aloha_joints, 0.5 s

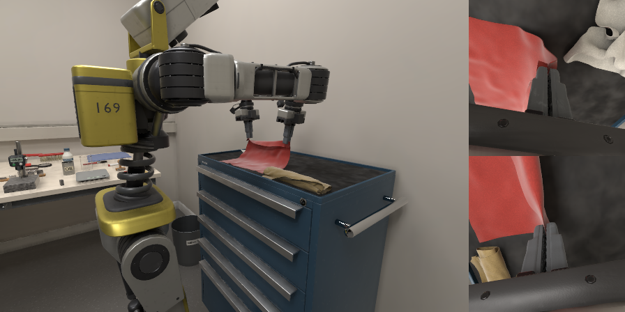R joints 90 12 -84 62 -86 88 -43, 543 -20 499, -1 17 -98, 100 5 0, 3. L joints 107 38 -111 78 -67 76 -52, 530 201 499, 1 -18 -98, 100 5 0, 2. Torso joints 484. Base. Camera -117 -626 614, 55 81 -20, 83 -56 0
[1.865, 0.672, -1.939, 1.368, -1.168, 1.331, -0.906, 0.02, 1.579, 0.203, -1.462, 1.077, -1.499, 1.542, -0.746, 0.02, 0.484, 0.000, 0.000, 0.000]

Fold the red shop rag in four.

[1.866, 0.672, -1.939, 1.369, -1.169, 1.330, -0.905, 0.04, 1.580, 0.205, -1.462, 1.080, -1.498, 1.543, -0.744, 0.05, 0.484, 0.000, 0.000, 0.000]
